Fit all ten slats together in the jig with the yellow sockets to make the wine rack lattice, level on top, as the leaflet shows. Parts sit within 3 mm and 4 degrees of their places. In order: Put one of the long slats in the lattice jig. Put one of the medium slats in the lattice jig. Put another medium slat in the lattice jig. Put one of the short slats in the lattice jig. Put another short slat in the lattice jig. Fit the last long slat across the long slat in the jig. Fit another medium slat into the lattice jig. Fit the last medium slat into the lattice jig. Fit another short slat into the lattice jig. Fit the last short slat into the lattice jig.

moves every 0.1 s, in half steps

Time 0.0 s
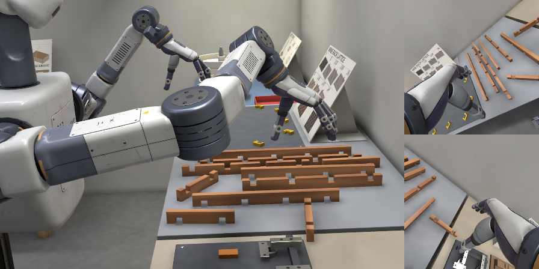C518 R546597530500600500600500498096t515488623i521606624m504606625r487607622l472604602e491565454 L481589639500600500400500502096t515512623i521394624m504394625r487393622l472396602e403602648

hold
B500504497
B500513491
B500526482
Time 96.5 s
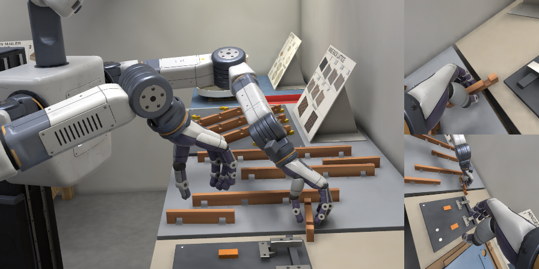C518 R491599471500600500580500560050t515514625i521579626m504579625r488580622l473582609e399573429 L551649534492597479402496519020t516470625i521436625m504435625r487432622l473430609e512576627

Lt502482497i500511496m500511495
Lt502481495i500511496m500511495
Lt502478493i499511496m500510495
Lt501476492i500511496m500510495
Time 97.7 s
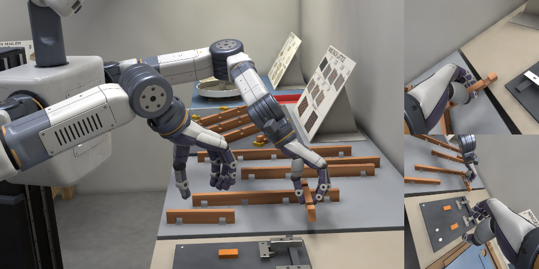C518 R491599471500600500580500560050t515514625i521579626m504579625r488580622l473582609e399573429 L550635536492597479402496517010t517465625i523439624m503441622r487432622l473430609e511571630

L481442593500474500500
L474462625499466502500
L473480635501464503500
L472492637501462503500e461492603
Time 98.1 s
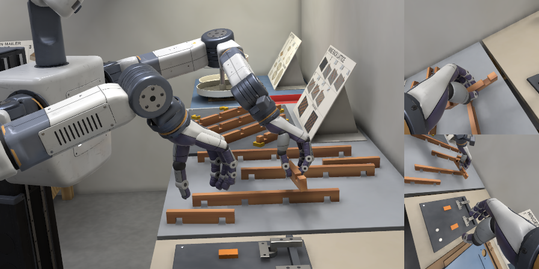C518 R491599471500600500580500560050t515514625i521579626m504579625r488580622l473582609e399573429 L545629561497597477400495494010t517465625i523439624m503441622r487432622l473430609e506565648

L471498634501462503500
L470500636499462502500
L470502636499464502500
L472502637501464503500e434512595
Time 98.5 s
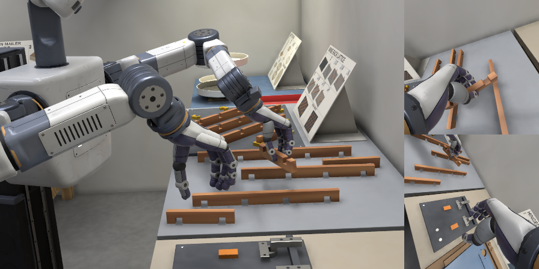C518 R491599471500600500580500560050t515514625i521579626m504579625r488580622l473582609e399573429 L539628588502597476405495468010t517465625i523439624m503441622r487432622l473430609e495566669

L473502635501464503500
L471502634501462503500
L470502636501462503500
L473502635502462501500
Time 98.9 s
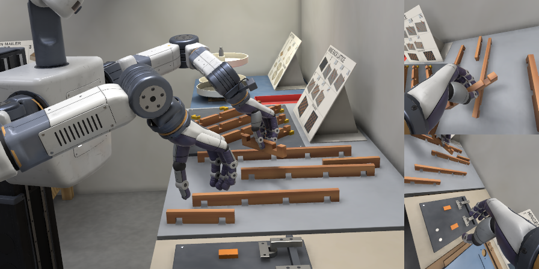C518 R491599471500600500580500560050t515514625i521579626m504579625r488580622l473582609e399573429 L534628615507597478417493445010t517465625i523439624m503441622r487432622l473430609e479571687

L473502635500462500500
L472500632499464502500
L471500634499462502500
L472500632500462500500
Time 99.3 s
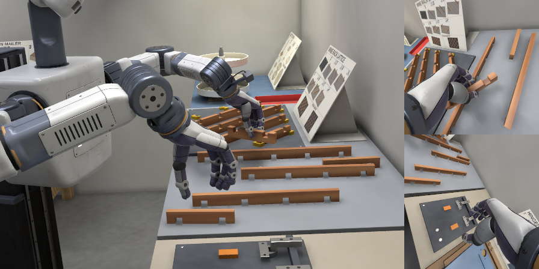C518 R491599471500600500580500560050t515514625i521579626m504579625r488580622l473582609e399573429 L528629642513597479434492425010t517465625i523439624m503441622r487432622l473430609e458580699

L473500633502464501500e401544528
L473500633501464503500e408546518
L473502633499462502500
L471502634500462500500
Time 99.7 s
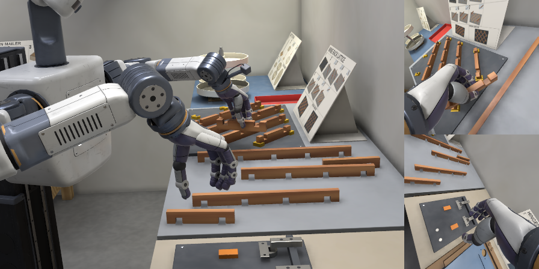C518 R491599471500600500580500560050t515514625i521579626m504579625r488580622l473582609e399573429 L522629670517597483456492411010t517465625i523439624m503441622r487432622l473430609e438589704

L472500632500462500500
L472498632500462500500e439524499
L473500633500462500500e446524497
L473500635500464500500e457520495
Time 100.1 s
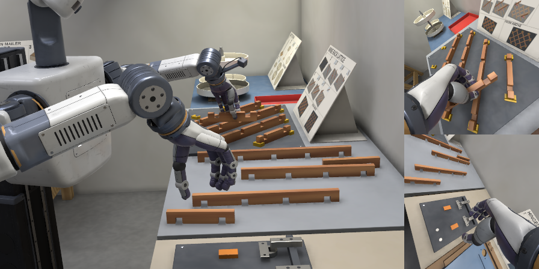C518 R491599471500600500580500560050t515514625i521579626m504579625r488580622l473582609e399573429 L517629694520597486477491403010t517465625i523439624m503441622r487432622l473430609e424595704

L472500630500464500500e465514496
L472500630500462500500e475508498
L472500632500462500500e488504498
L473498633500462500500e498502499
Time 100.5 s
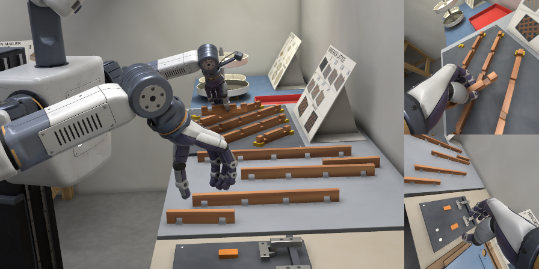C518 R491599471500600500580500560050t515514625i521579626m504579625r488580622l473582609e399573429 L511629724523597491506490401010t517465625i523439624m503441622r487432622l473430609e419597703

L473500633500464500500
L473500633502464501500
L474500631502462501500
L476498632503462499500
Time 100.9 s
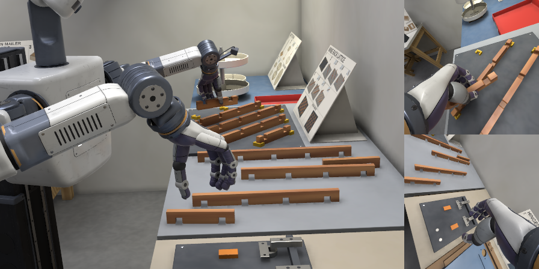C518 R491599471500600500580500560050t515514625i521579626m504579625r488580622l473582609e399573429 L506629748524597496528489405010t517465625i523439624m503441622r487432622l473430609e422595704

L475500634501462498500e547484504
L476504632501464498500e559484502
L478512626500464500500
L480522608502468501500
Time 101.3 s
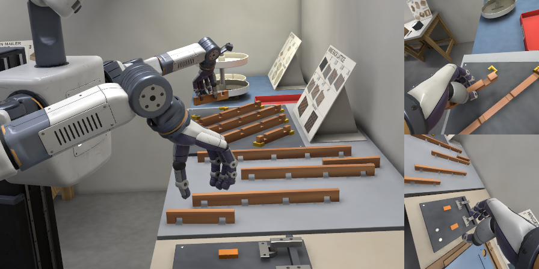C518 R491599471500600500580500560050t515514625i521579626m504579625r488580622l473582609e399573429 L499631777525597502554488417010t517465625i523439624m503441622r487432622l473430609e433591704

L487532584503476499500
L493540549504486499500
L500542519
L503532503
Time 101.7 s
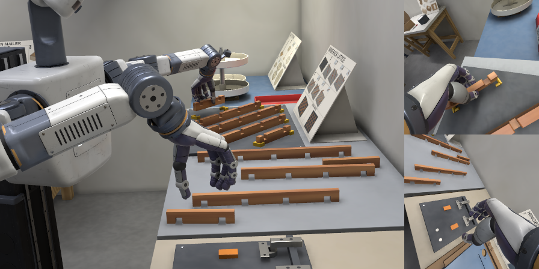C518 R491599471500600500580500560050t515514625i521579626m504579625r488580622l473582609e399573429 L498639786525597505561489422010t517465625i523439624m503441622r487432622l473430609e443588703

L502518501
hold
L501502498
hold
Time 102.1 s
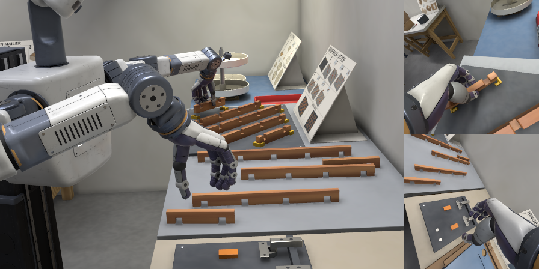C518 R491599471500600500580500560050t515514625i521579626m504579625r488580622l473582609e399573429 L498641786525597506561489421010t517465625i523439624m503441622r487432622l473430609e443588703

L500500500
hold
hold
L500502500499500497500
L500506500498502495500
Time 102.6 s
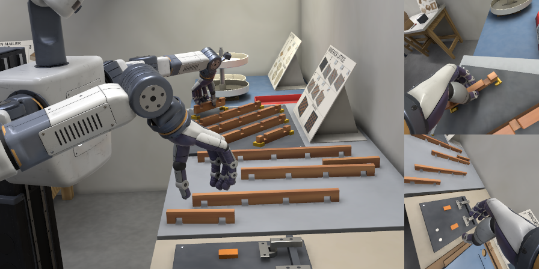C518 R491599471500600500580500560050t515514625i521579626m504579625r488580622l473582609e399573429 L498641786526596505561488421010t517465625i523439624m503441622r487432622l473430609e443588703

L500510500
L500510500499502497500
L500508500
L500510500
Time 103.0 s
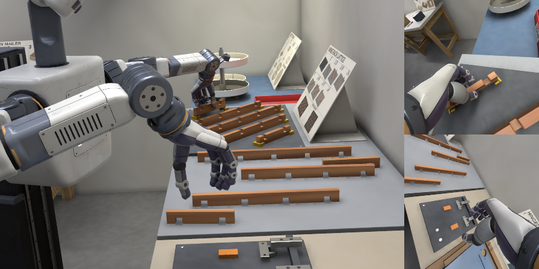C518 R491599471500600500580500560050t515514625i521579626m504579625r488580622l473582609e399573429 L498643786527596504560487421010t517465625i523439624m503441622r487432622l473430609e442589703

L500510500
L500510500
L500508500
L500508500
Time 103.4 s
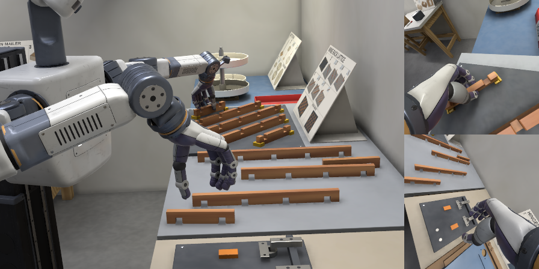C518 R491599471500600500580500560050t515514625i521579626m504579625r488580622l473582609e399573429 L498645786527596504560487421010t517465625i523439624m503441622r487432622l473430609e442589703

L500508500
L500510500
L500508500
hold
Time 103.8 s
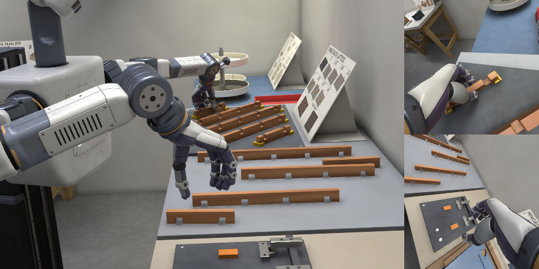C518 R491599470500600500580500560050t515514625i521579626m504579625r488580622l473582609e399573429 L498646786527596504560487421010t517465625i523439624m503441622r487432622l473430609e443589703

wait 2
Lt500487496i499506498m501505498
Lt501500500i500501500m500501500
Lt500502500i500498500m500498500r500498500l500498500
Lt500504500i501496500m499496500r500495500l500495500
Lt499509499i500492501m500492501r500495500l500495500
L500496500t498508499i499492501m500492502r500499500l500499500
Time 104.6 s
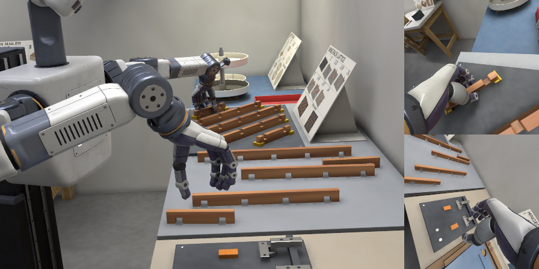C518 R491599471500600500580500560050t515514625i521579626m504579625r488580622l473582609e399573429 L498647786527596504560487421017t517469625i523436624m503438622r487428622l473426609e443589703

L500480500t499504499i498497501m501497502r500504500l500504500
L501460498t499500500i499502501
L503438491i499502501m501501501
L508428477499504502500
